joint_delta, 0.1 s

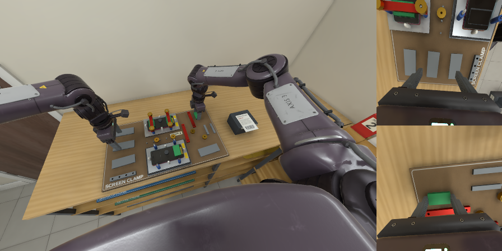R joints 93 20 -126 56 -62 21 41, 614 -217 29, -1 0 -100, -100 0 1, 55. L joints 110 40 -122 100 -69 12 58, 496 211 119, 0 0 -100, -100 0 0, 83. Torso joints 776. Base. Camera 128 -20 627, 57 -16 -81, -27 -96 0

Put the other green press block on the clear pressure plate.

R514508507520489496505490 L500500500501500500500500 B500500500
